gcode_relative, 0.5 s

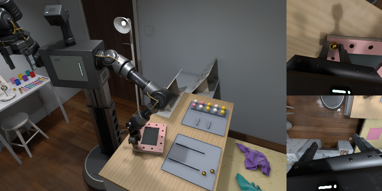R 384 -51 742, 0 0 -100, 0 100 0, 110. L 205 389 44, 0 0 -100, -99 13 0, 30. Base. Camera 1013 683 1100, -78 -20 -59, -21 98 -6

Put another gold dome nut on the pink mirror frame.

T2 G91 G1 X1.8 Y5.7 Z29.7 A0.7 B-0.3 C2.4 S32.7
